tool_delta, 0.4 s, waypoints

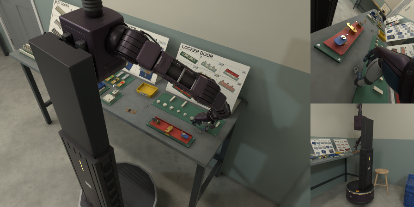R 229 974 853, 0 100 -1, -78 0 63, 22, tips 13 15 91, 13 64 92, 6 37 62, -8 34 56, -18 33 50. Base. Camera 1803, 0 68 73, 100 0 0

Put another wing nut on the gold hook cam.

R500500526500499499499t500500500i500500500m500500500r500500500l500500500 B500500500
